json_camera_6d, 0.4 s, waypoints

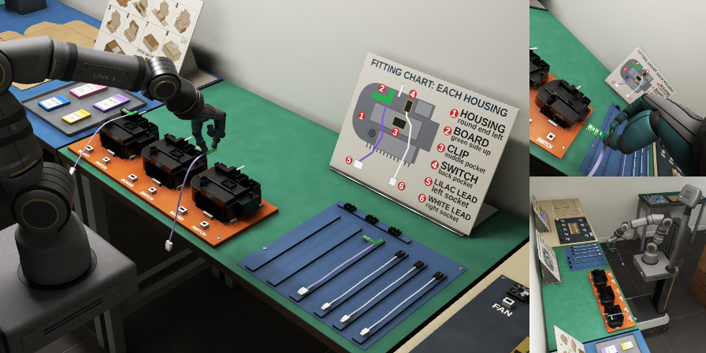R -111 -64 1604, 1 84 54, 80 -34 50, 6, tips 13 25 104, 15 49 105, 6 37 53. Base. Camera 1079, -1 -84 -55
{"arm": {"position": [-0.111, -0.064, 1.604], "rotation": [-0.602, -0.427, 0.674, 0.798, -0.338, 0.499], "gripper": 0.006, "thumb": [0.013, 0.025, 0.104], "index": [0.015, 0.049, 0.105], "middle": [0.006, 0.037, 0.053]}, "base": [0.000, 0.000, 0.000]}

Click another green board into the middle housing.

{"arm": {"position": [-0.225, -0.128, 1.706], "rotation": [-0.603, -0.431, 0.671, 0.797, -0.336, 0.501], "gripper": 0.000, "thumb": [0.014, 0.036, 0.101], "index": [0.016, 0.038, 0.101], "middle": [0.006, 0.037, 0.053]}, "base": [0.000, 0.000, 0.000]}
